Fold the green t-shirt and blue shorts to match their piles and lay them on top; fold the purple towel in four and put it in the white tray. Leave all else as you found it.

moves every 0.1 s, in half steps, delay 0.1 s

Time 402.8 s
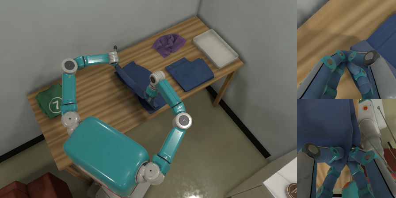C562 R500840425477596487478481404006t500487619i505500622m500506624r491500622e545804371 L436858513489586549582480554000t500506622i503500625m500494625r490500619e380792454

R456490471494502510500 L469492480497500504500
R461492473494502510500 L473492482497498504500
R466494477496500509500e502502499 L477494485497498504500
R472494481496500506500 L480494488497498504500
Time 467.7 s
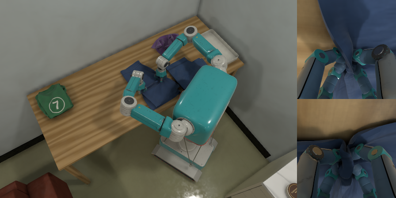C562 R524890498499600499506499400008t500491619i510500619m500512617r487500619e576820545 L486888469506600503514496599005t500512618i505500618m500493619r489500619e470812400

Le503494505
hold
hold
hold
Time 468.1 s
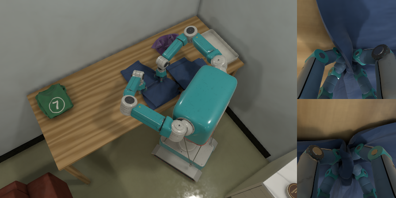C562 R524890498499600499506499400008t500491619i510500619m500512617r487500619e576820545 L487888470506600503514496599005t500512618i505500618m500493619r489500619e470811400

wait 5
R505498502 L503490501
R505488502500502500500 L503482501
R504474503499502503500 L500474500
R503462501497502504500 L502468499
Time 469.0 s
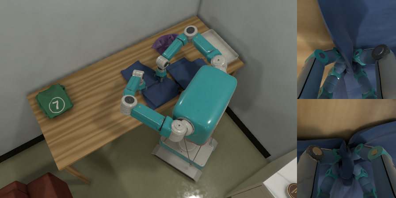C562 R524890498499600499505499400007t500491619i510500619m500512617r487500619e576819545 L487887470506600503514496599005t500512618i505500618m500493619r489500619e470810400

R502456499497504504500 L502464499
R502456499497504504500 L502462499
R502456499497504504500 L502462499
R502458499497504504500 L501466497
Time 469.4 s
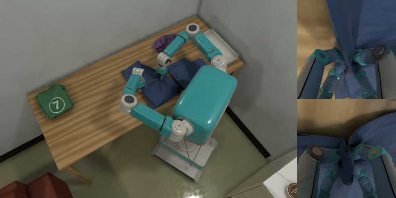C562 R524882498497600497503498400007t500491619i510500619m500511617r488500618e578815546 L487880470506600503514496599005t500512618i505500618m500493619r489500619e470806399

R503464501499502503500 L501472497
R503474501499500503500 L500478500
R502486499
hold
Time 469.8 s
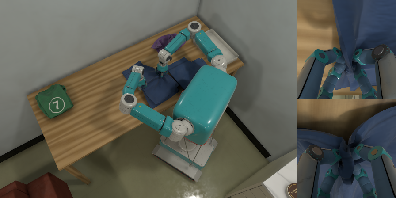C562 R524875498494600496501496400007t500491619i510500619m500511617r488500618e580812547 L487874470506600503514496599005t500512618i505500618m500493619r489500619e470803399

hold
hold
hold
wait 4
R502492499 L501492497
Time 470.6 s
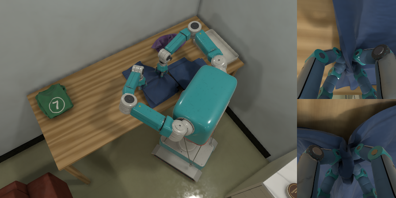C562 R524874498494600496501496400007t500491619i510500619m500511617r488500618e580812547 L487874470506600503514496599005t500512618i505500618m500493619r489500619e470803399

R501486497 L501486497
R499478498 L498478496
R499474498 L497472495
R499468498 L495468496
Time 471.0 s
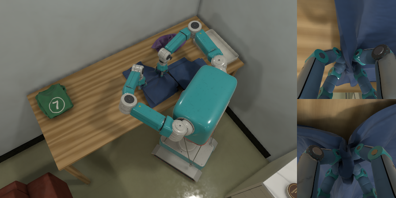C562 R524871498494600496501496400007t500491619i510500619m500511617r488500618e580811547 L486871469506600503514496599005t500512618i505500618m500493619r489500619e470802398

R498462496 L495462496
R496456497 L494456494
R496452497 L494452492
R495446496e496466493 L492446493500498500500
